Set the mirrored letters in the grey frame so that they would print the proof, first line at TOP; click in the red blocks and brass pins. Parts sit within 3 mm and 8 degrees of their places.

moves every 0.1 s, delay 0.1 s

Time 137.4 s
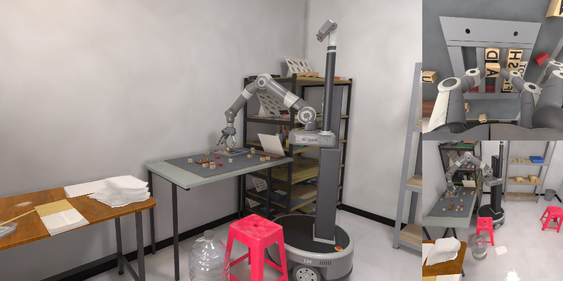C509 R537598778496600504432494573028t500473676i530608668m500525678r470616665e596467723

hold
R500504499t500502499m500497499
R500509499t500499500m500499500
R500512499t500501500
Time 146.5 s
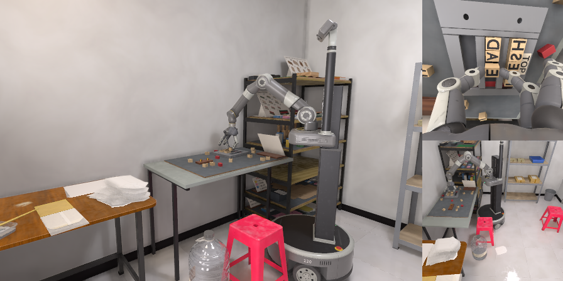C509 R541600782496600504432494573029t500472676i530609669m500524678r470609669e598467726

R498510499t500501500m500499500
R498506498m500499500
hold
R500500500
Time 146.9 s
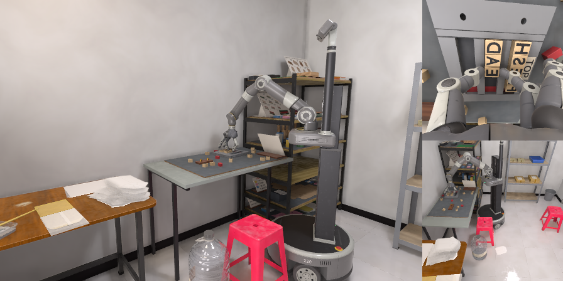C509 R541605781496600504432494573030t500471676i530609669m500524679r470609669e596470727

hold
R500500500m500498499
Rt500498500m500502499
Rt500497500m500503499
hold
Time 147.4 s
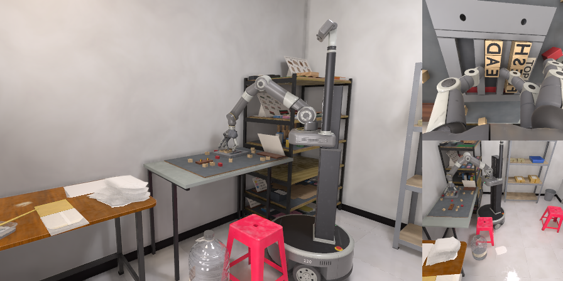C509 R541605781496600504432494573031t500470676i530609669m500525678r470609669e596470727

Rm500502500
hold
R500496500m500501501
R502491499500499500500
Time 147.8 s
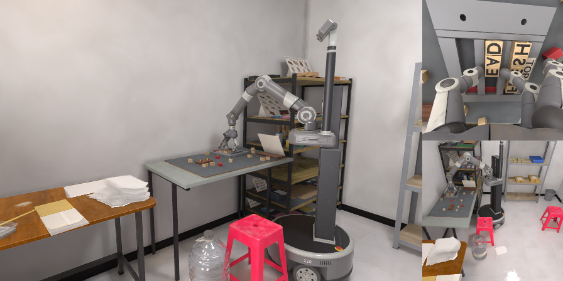C509 R541604781496600504432494573035t500468676i530609669m500527678r470609669e596469727

R512483491500496500500t500501500i500506496m500502501r500506496
R524478481500493500500i500510492m500501500r500510493
R537482471500489500500i500512491r500512491
R547490463500486500500i500509493r500509493
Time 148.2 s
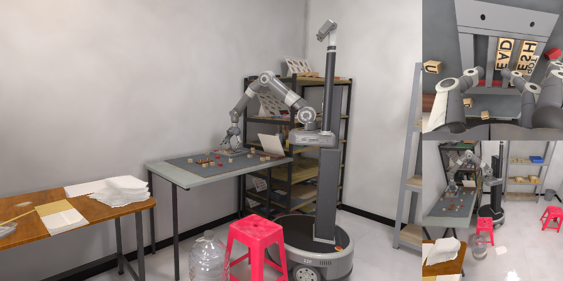C509 R548597775495600505427493568036t500469676i530616664m500529679r470616664e601462724

R551496461500485500500i500506495r500506495
R551498461500484499500r500503497
R550499461499484499500
R549500461499485499500i500503497r500501499
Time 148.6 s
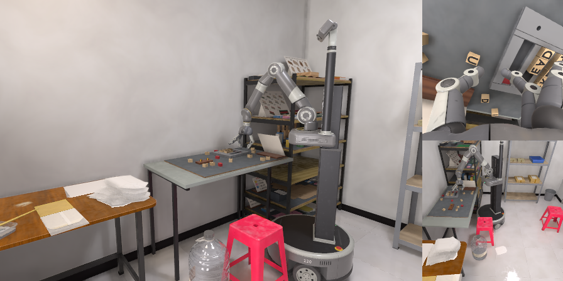C509 R570595758494600504413492548036t500469676i530622659m500529679r470623659e616448718

R547502464499487499500
R541504468499488499500r500505496
R530506477500491499500i500504496
R519508485500494499500r500502498
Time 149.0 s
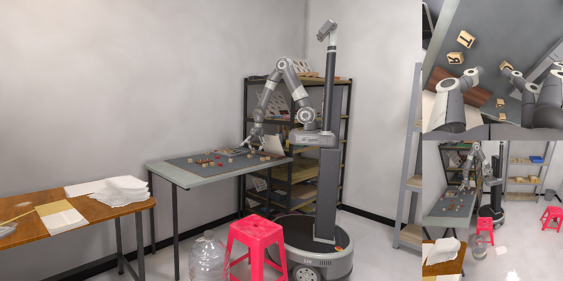C509 R591597742493600503404493528036t500469676i530622659m500529679r470624657e630439713

R509508492499497499500
R503505498i500504496
R501502500
R500501500
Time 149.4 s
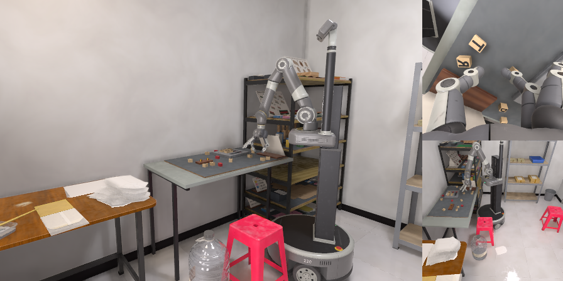C509 R593599740494600502404493526036t500469676i530622659m500529679r470625657e630440714

hold
hold
B499500499
B490500499
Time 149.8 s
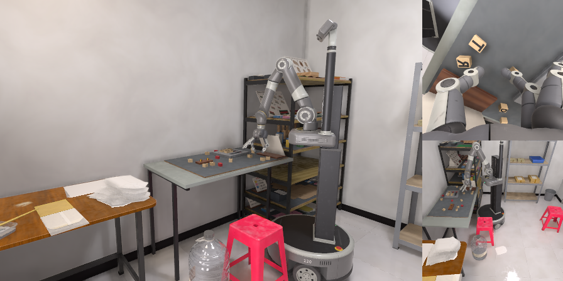C509 R593599740494600502404494526036t500469676i530622659m500529679r470625657e630440714

B475500500
B463500500
B460500500
B468500500
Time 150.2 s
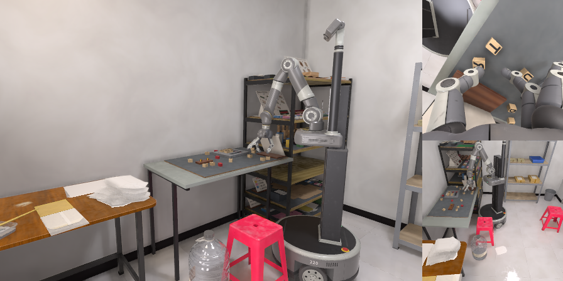C509 R604599735494600502404494526036t500469676i530622659m500529679r470625657e638440711

B484500500
hold
hold
hold
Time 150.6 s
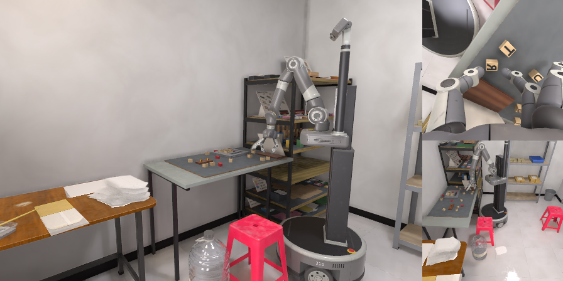C509 R610599733494600502404493526036t500469676i530622659m500529679r470625657e647440707

R501499499
hold
hold
hold
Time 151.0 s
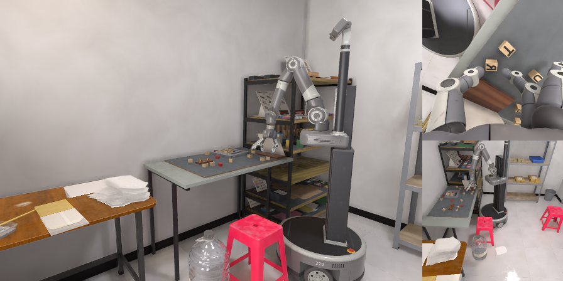C509 R610599733494600502404494526036t500469676i530622659m500529679r470625657e646440707

R501507502t500498500m500502500
R501515503
R500519503
R501517502
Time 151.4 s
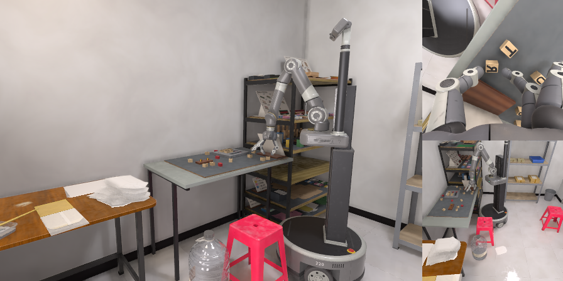C509 R610604734494600502404494526039t500468676i530622659m500530679r470625657e644442710

R501512501
R500508500
hold
hold
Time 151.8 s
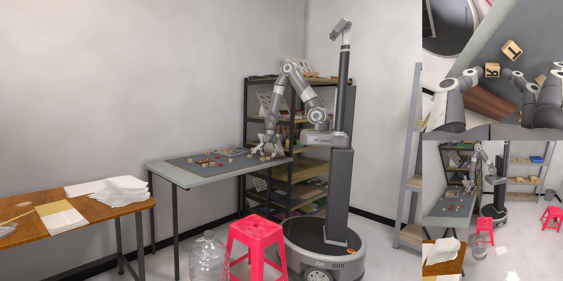C509 R610609734494600502404494526040t500467676i530622659m500530679r470625657e639445715

hold
hold
Rt500505500i500503497m500495500
Rt500506500m500494500
Rt500506500m500494500
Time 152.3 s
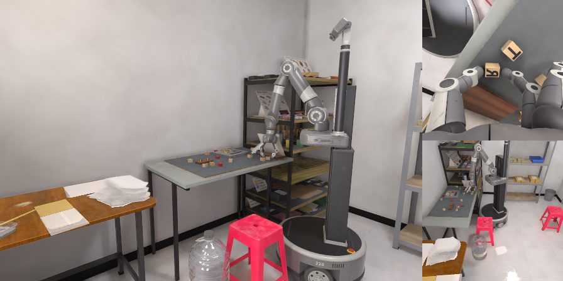C509 R610609734494600502404494526038t500468676i530622660m500530679r470625657e639446715

Rt500502499i500503497m500497499
Rt500504499i500501499m500494498r500495504
Ri500498501r500493506
Rt500504499i500497502r500493506
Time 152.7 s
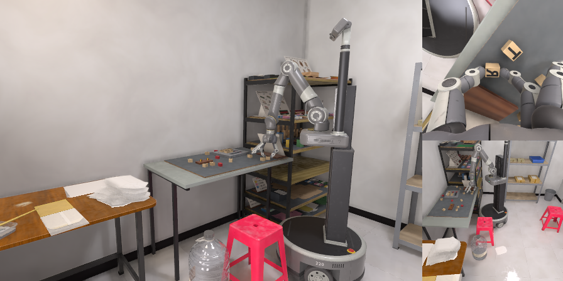C509 R610608734494600502404494526029t500472676i530621661m500525678r470624658e639446715

R500496500i500498501r500492506
R499490501500501500500i500501499r500493505
R491478508500503500500
R480470516500505500500i500504497r500495503
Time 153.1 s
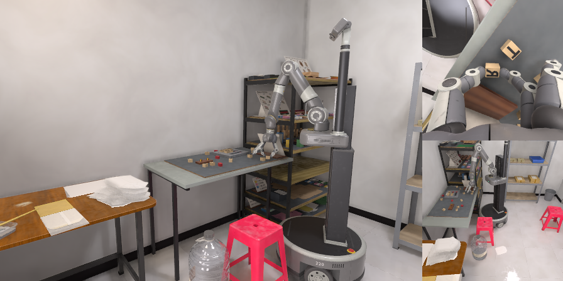C509 R610606734494600502404494527028t500473676i530612667m500524678r470614665e641444713

R465473528500508500500
R454481537500511499500
R448489541500512499500
R447493542500513500500
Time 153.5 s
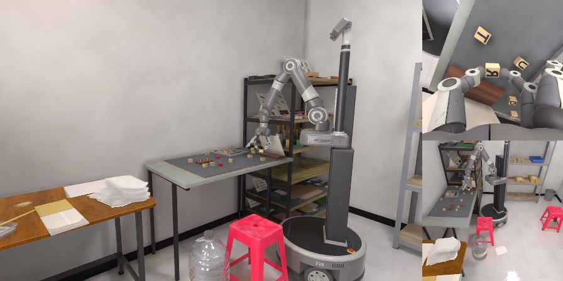C509 R593595748495600502409494540028t500473676i530613667m500524678r470609668e637445710

R448496542500513501500
R448498542501513501500
R448500542501513501500
R448501541501512501500
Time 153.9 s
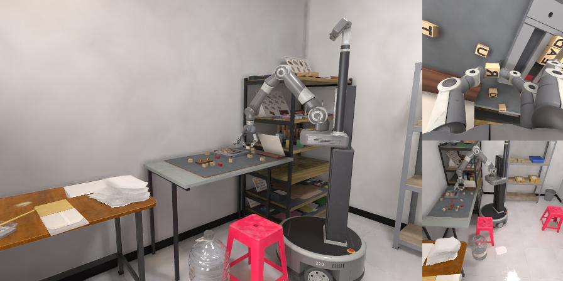C509 R573593765496600503417495556028t500473676i530613666m500524678r470609668e627454715

R452503539501511501500
R458505534501510501500
R469508526501508501500
R480511517501505502500
